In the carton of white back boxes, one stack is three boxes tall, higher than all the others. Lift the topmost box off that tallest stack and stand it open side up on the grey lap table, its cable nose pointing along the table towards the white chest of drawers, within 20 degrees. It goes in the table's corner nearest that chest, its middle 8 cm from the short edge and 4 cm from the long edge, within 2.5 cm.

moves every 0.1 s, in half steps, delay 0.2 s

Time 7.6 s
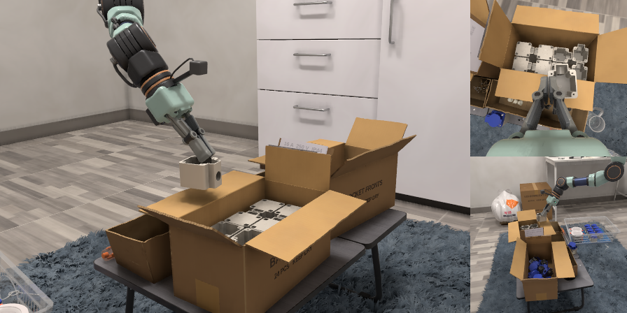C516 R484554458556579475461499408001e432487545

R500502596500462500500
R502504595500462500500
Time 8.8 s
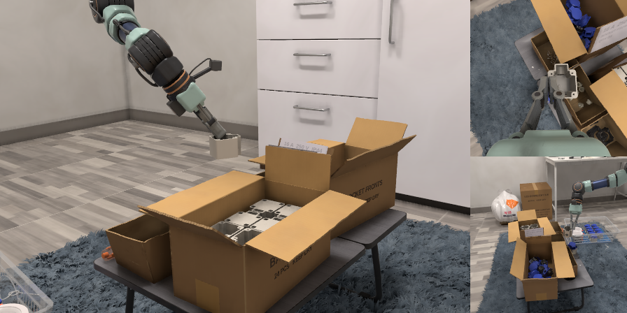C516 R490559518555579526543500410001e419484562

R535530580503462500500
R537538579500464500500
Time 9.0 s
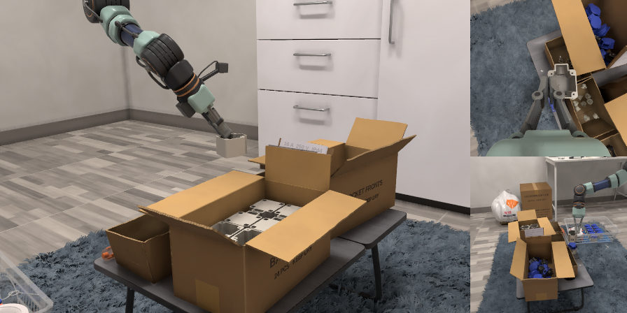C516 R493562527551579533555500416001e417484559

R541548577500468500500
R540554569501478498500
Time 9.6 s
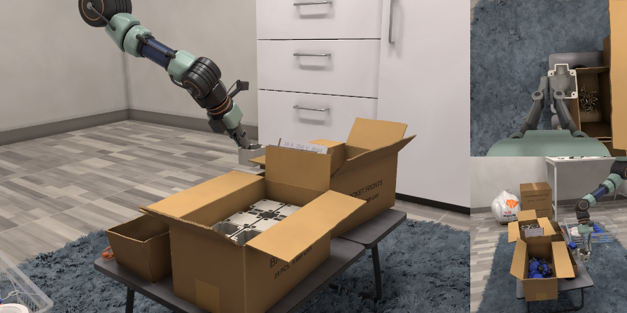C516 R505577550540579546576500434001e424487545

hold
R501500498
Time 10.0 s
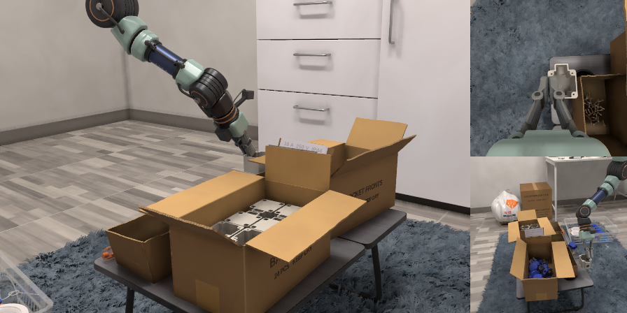C516 R506581552540579546576500435001e427487544

R507516500
R510534503
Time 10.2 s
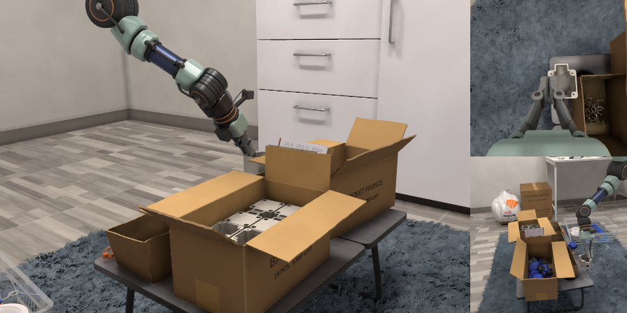C516 R507581552540579546576500434001e427487544

R513548503
R514556501500498500500
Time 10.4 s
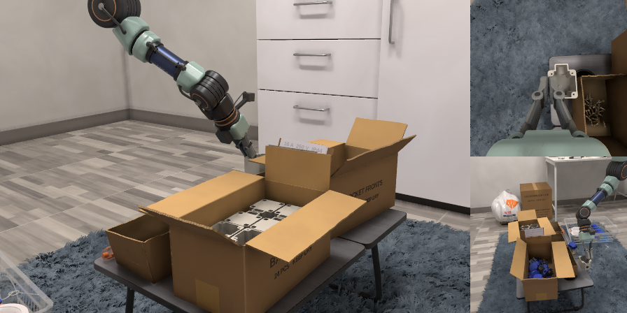C516 R508584552540579547576500435001e430487543

R510546500
R506532499
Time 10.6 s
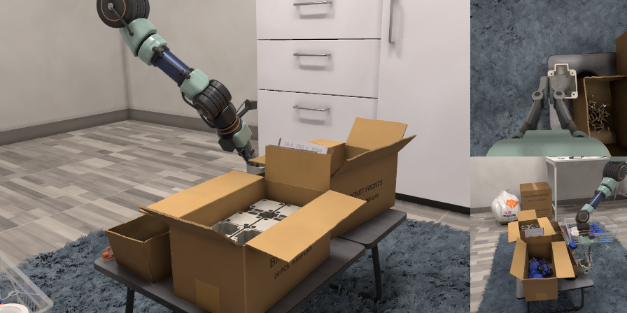C516 R509591552540579547576500435001e438487541

R500522500
R500518500
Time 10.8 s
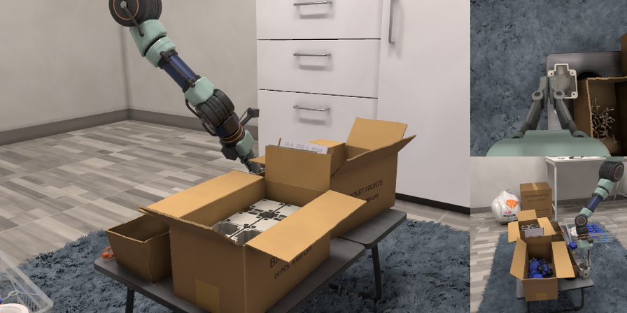C516 R510594552540579547576500435001e444487539

hold
hold
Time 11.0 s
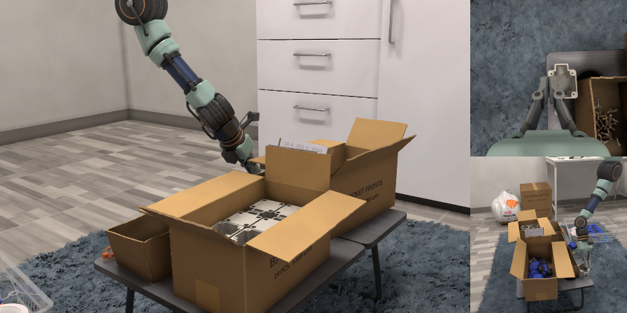C516 R510596552540579547576500435001e447486538

R497502500
hold
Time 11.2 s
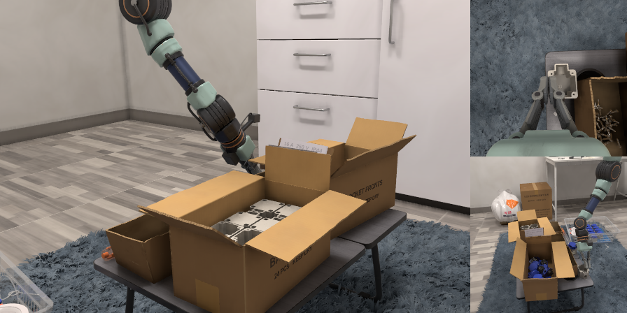C516 R510596552540579547576500435001e448486537

R500500500
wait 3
R500500500500500500519
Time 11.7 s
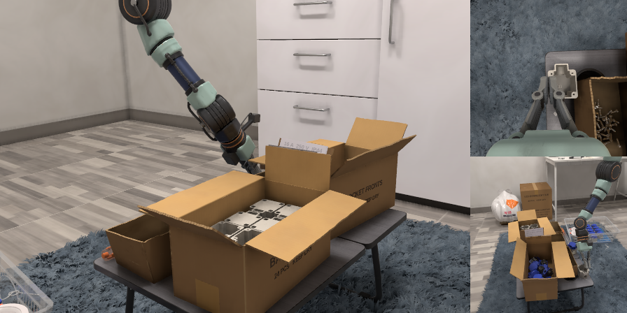C516 R510596552540579547576500435001e448486537

hold
hold
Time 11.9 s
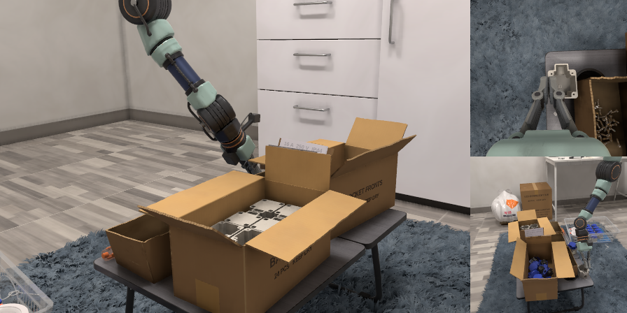C516 R510596552540579547576500435011e448486537

hold
hold
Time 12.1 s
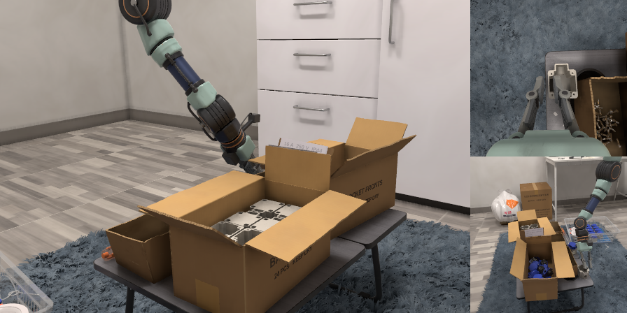C516 R510596552540579547576500435025e448486537

R497486498
R491468495
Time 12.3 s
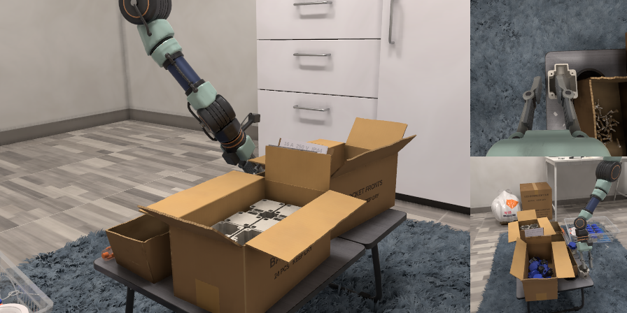C516 R510596552540579547576500435025e448486537

R477446490
R468428483500502500540
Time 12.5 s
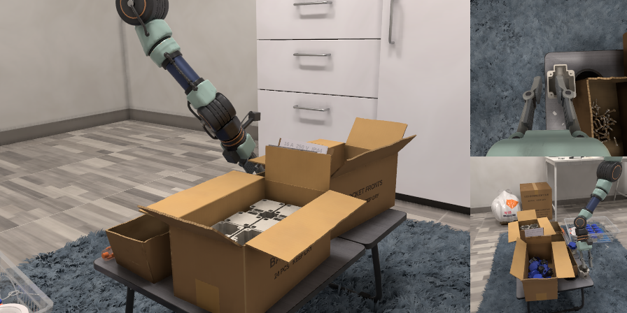C516 R510593552540579547576500435025e442487539

R460418477500502500540
R453420476500500500540
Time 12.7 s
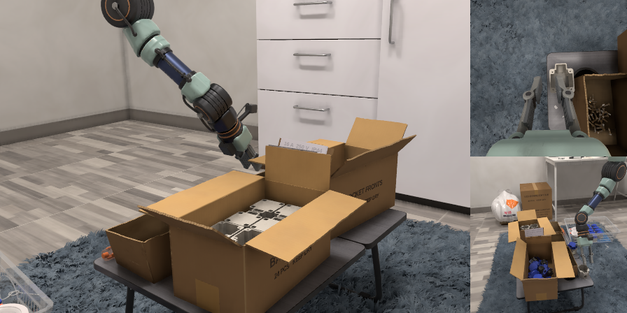C516 R507585550540579547576500435026e431487543

R459436481500500500533
R470456487
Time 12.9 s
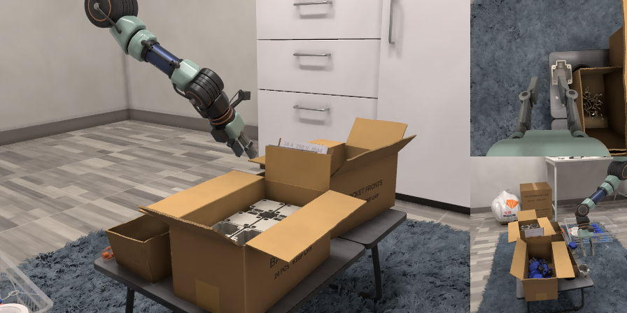C516 R501576547540579546576500435047e422486548

R485476493
hold
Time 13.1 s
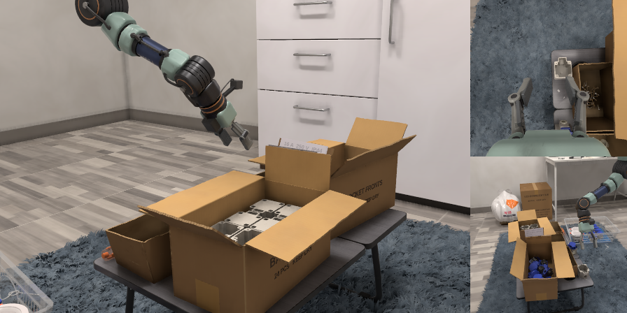C516 R498571545540579546576500435067e418486551

hold
hold
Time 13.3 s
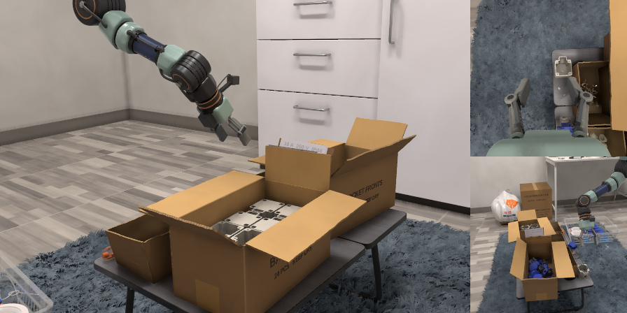C516 R497570545540579546576500435067e417485551

hold
hold
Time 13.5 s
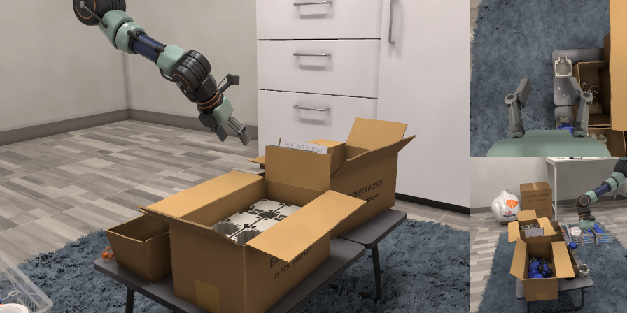C516 R497570545540579546576500435067e417485551

hold
hold
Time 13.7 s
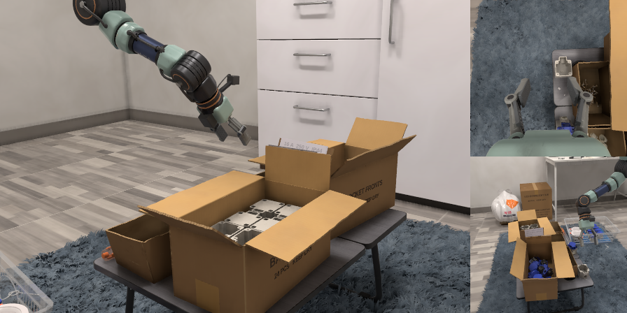C516 R497570545540579546576500435067e417485551

hold
hold
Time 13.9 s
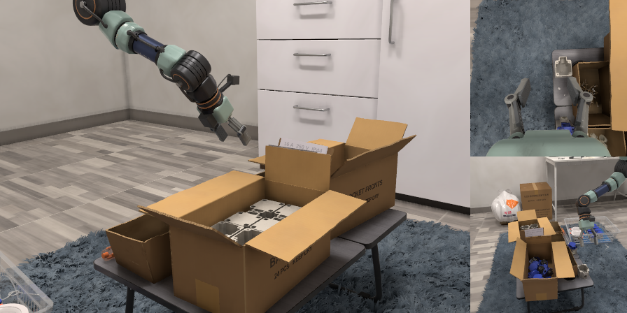C516 R497570545540579546576500435067e417485551

hold
hold
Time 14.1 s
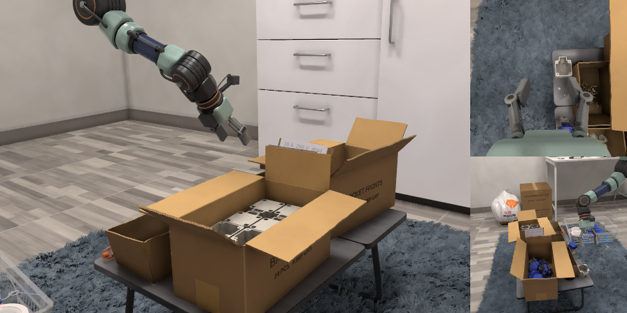C516 R497570545540579546576500435067e417485551

done
